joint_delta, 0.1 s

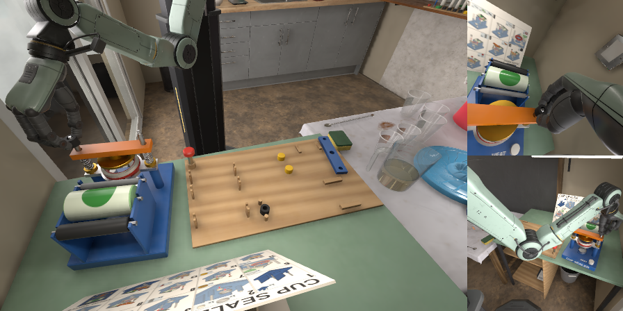R joints 73 25 100 9 -89 -12, 306 -580 1018, 1 0 -100, 52 -86 0, 14, tips 20 38 148, 31 74 150, 8 69 148, -14 52 67. Torso joints 720. Camera 850 -519 1328, -57 44 -69, 62 79 -1

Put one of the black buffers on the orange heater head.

R500490491500519496486t503513496i498488496m500500501r500499500
